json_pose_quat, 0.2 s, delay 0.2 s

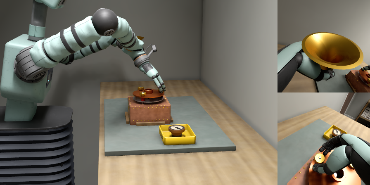R 568 -121 986, 43 17 -89, 17 -98 -10, 33, tips 12 16 104, 20 62 105, 5 62 105. L 498 303 1078, 0 -95 -31, -100 0 0, 27, tips 13 -19 105, 20 -58 105, 6 -60 105. Base. Camera 349 -1661 1363, 8 97 -25, 100 -9 -1
{"right": {"position": [0.568, -0.121, 0.986], "rotation": [0.070, -0.968, -0.074, -0.229], "gripper": 0.033, "thumb": [0.012, 0.016, 0.104], "index": [0.020, 0.062, 0.105], "middle": [0.005, 0.062, 0.105]}, "left": {"position": [0.498, 0.303, 1.078], "rotation": [0.415, 0.572, -0.572, 0.417], "gripper": 0.027, "thumb": [0.013, -0.019, 0.105], "index": [0.020, -0.058, 0.105], "middle": [0.006, -0.060, 0.105]}, "base": [0.000, 0.000, 0.000]}

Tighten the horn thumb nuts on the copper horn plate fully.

{"right": {"position": [0.568, -0.121, 0.979], "rotation": [0.073, -0.968, -0.068, -0.230], "gripper": 0.022, "thumb": [0.013, 0.022, 0.104], "index": [0.020, 0.058, 0.105], "middle": [0.005, 0.057, 0.105]}, "left": {"position": [0.498, 0.304, 1.079], "gripper": 0.012, "thumb": [0.013, -0.031, 0.102], "index": [0.019, -0.052, 0.104], "middle": [0.005, -0.054, 0.104]}}
